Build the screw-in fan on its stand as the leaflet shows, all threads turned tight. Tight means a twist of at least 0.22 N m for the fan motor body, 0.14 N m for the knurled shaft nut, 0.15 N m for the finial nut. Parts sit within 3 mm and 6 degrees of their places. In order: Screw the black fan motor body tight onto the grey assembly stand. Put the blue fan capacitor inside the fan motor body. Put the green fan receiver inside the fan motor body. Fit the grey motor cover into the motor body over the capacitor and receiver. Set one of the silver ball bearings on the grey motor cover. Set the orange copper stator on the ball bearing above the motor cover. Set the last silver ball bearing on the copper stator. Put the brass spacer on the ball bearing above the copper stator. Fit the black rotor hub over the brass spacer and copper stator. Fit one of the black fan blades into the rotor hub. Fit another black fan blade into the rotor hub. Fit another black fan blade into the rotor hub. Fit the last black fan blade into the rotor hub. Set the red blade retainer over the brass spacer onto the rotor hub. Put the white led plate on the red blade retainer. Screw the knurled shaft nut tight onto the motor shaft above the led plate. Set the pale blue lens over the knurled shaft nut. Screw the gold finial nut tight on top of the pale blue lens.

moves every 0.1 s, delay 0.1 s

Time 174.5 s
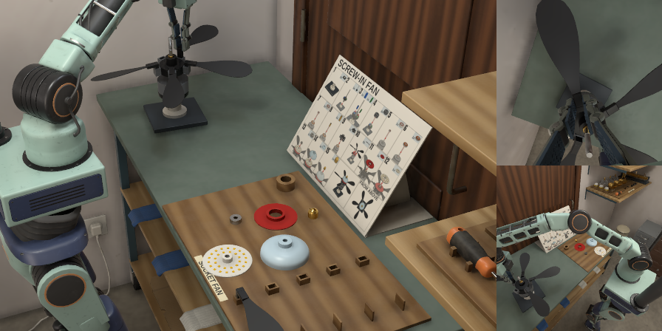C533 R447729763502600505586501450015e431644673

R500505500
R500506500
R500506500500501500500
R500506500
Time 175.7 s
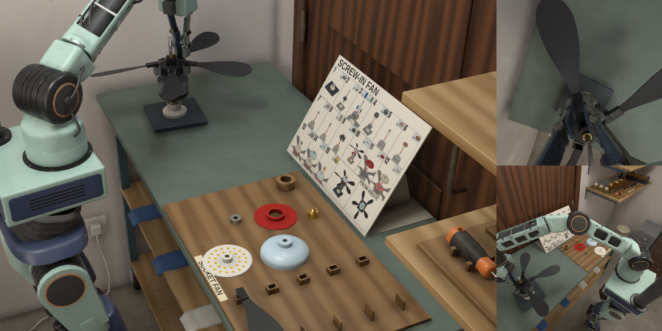C533 R447734762502600505586501448015e431646674

hold
hold
hold
R500500500500500500516
hold
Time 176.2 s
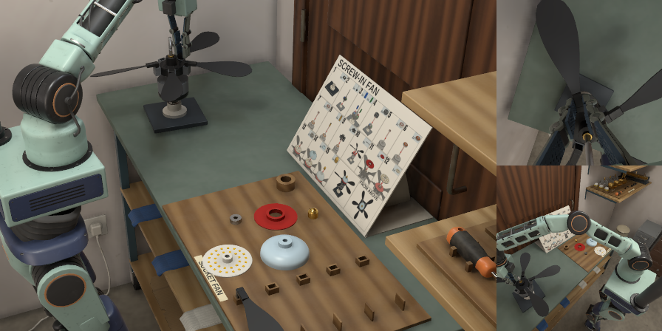C533 R447734762502600505586501448015e431646674

hold
hold
R500500501
hold
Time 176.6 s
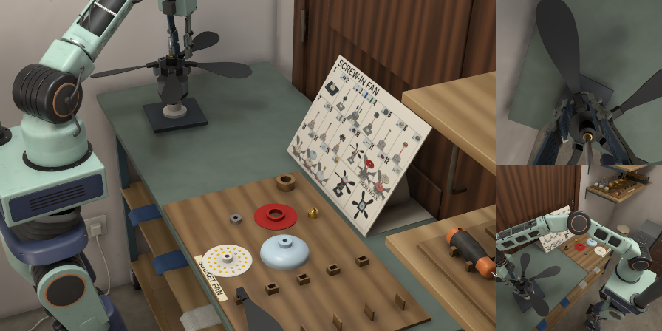C533 R447734762502600505586501448031e431646674

R500496500
R500488500
R500475500
R500464499
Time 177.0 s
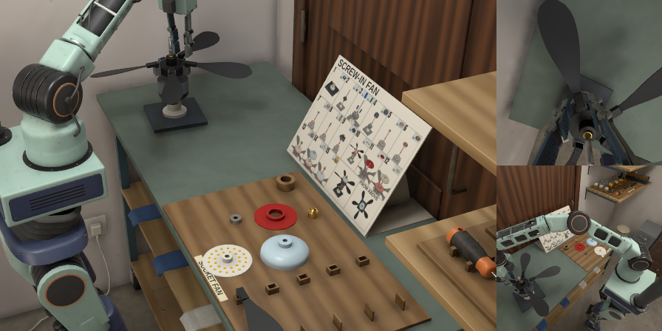C533 R447731763502600505586501448031e431645674

R501457496
R502456489500499500500
R505464475500497500500
R509478458499495500500
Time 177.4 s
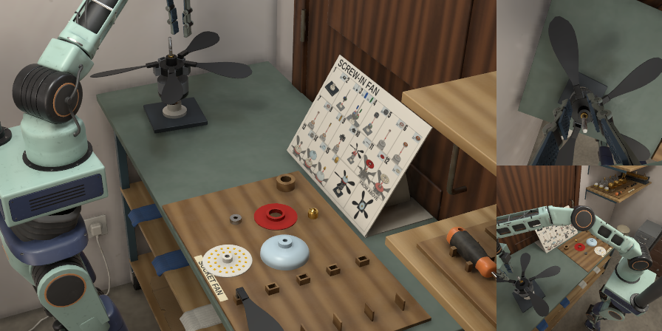C533 R447714760502600505586501449031e429638670

R513494446499493501500
R513506440499492501500e512465449
R513513438499492501500e509471451
R512515438499492501500e503475455
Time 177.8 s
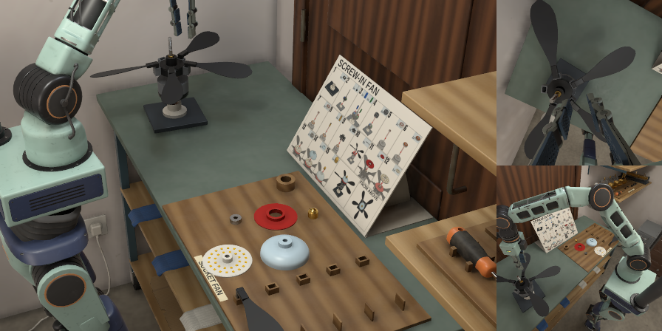C533 R452710739502600506591500458031e433621650

R512515439498493501500e499478459
R513515437498492500500e496481461
R513515438498492500500
R512515438498492501500
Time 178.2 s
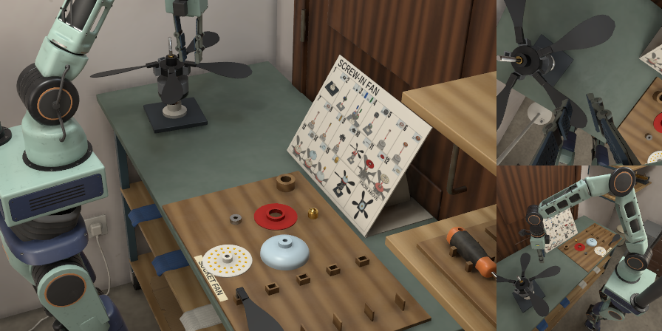C533 R457716712502600505595500469031e432611631

R512514438499493501500
R513514438499493501500
R513515438498492500500
R513515439498492500500
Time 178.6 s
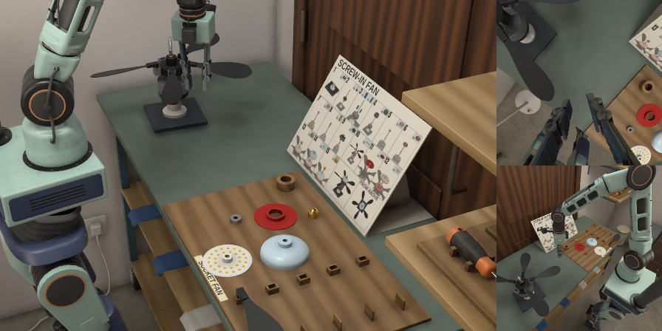C533 R463722684501600505598500480031e427605616

R512514439499492500500
R512514438499492500500e493496477
R512514438499492500500
R513514440498492500500
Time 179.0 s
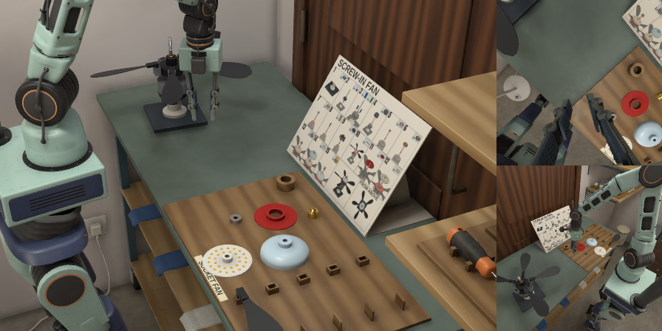C533 R468729657501600504600500492031e422602605

R513514439498492500500
R513513439499492500500
R512514438499492500500
R512514439499493500500
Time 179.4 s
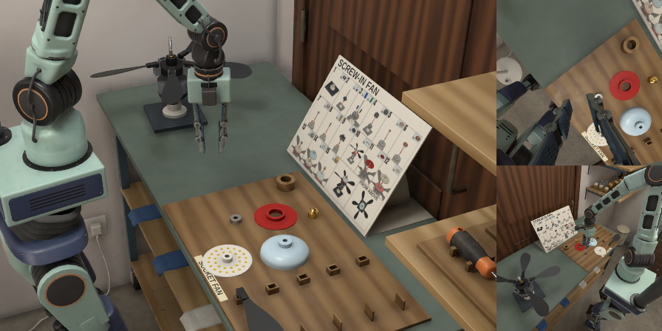C533 R474735630500600503600500504031e421602597

R512514439499492500500
R513514439499492500500e508509470
R513514440498493500500e508511469
R514514439498492499500
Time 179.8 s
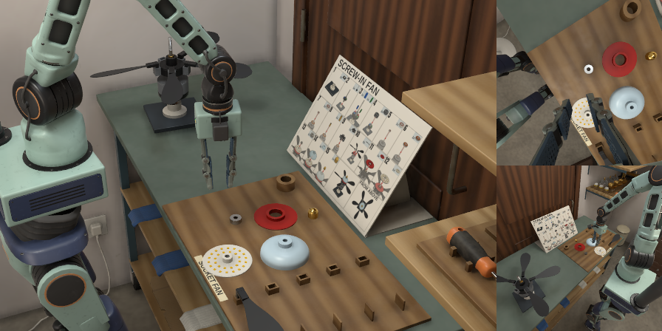C533 R480741603500600503599500516031e424605584

R513514440499492499500
R513513440499492500500
R513513440499492500500
R513514440499492499500
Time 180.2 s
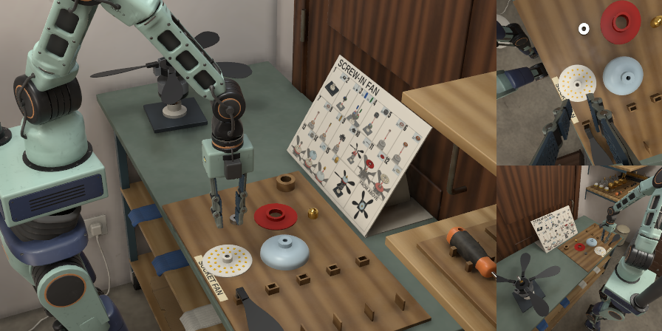C533 R485748575500600502596500528031e427611569

R512517444499493499500
R511521450499494499500
R508522466499496499500
R504521485
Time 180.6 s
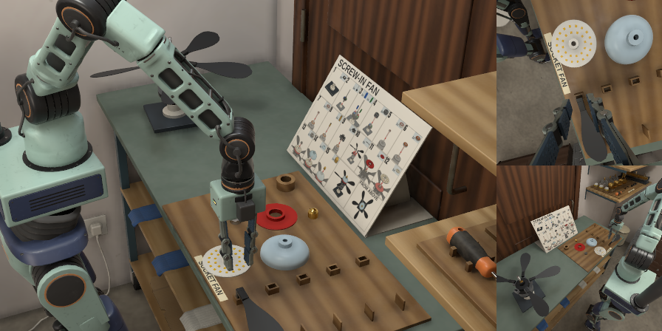C533 R490756551500600502593499538031e430621555

R502515498
R501506502
R500501501499500500500
R500499501
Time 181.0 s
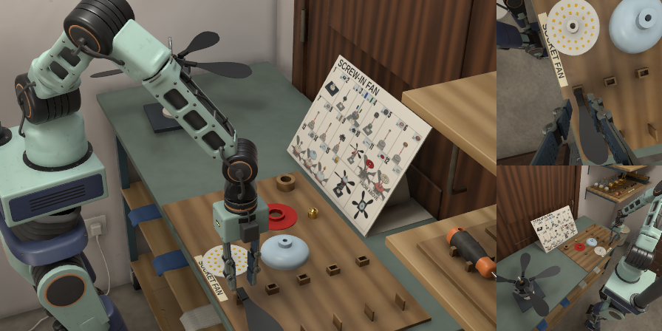C533 R491762547501600501592499539031e433626552

hold
hold
R501508500
R501516500
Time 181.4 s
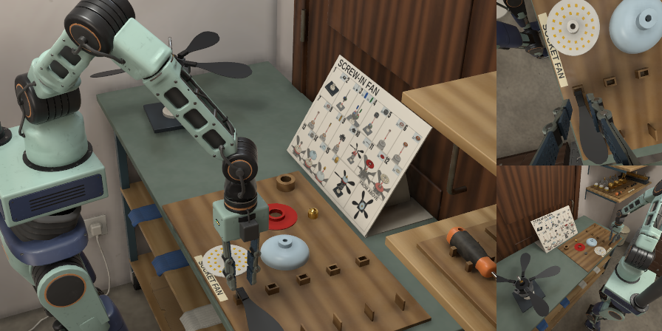C533 R491762547501600500592499539031e433626552

R501518500
R500516500
R500510500
hold
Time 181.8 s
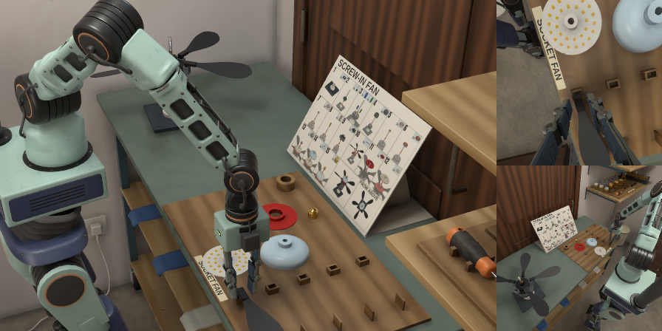C533 R492769547501600501592499539031e437630551

R500500500
hold
R500500500500500500469
hold
hold
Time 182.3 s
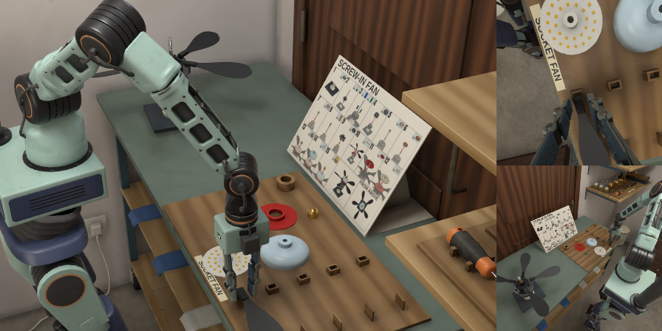C533 R491770547501600500592499539031e437630551

hold
hold
hold
hold
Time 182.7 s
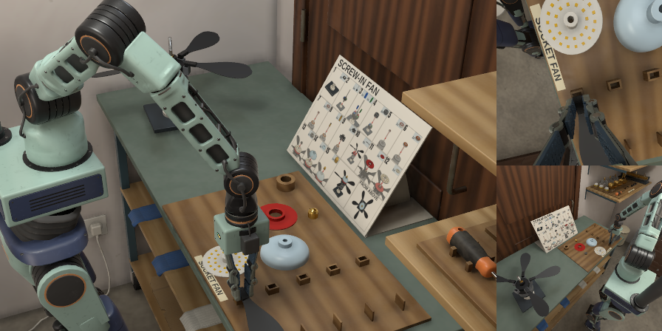C533 R491770547501600501592499539015e437630550

hold
R500492500
R500483500
R501475501
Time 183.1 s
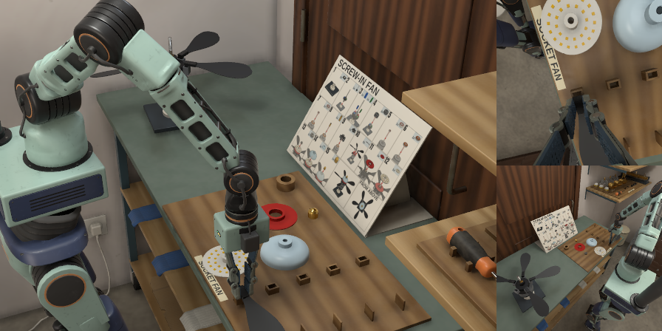C533 R492768547501600500592499539015e436629551

R505472505
R520475518
R534481533500502500500e514499514
R528484547499508500500
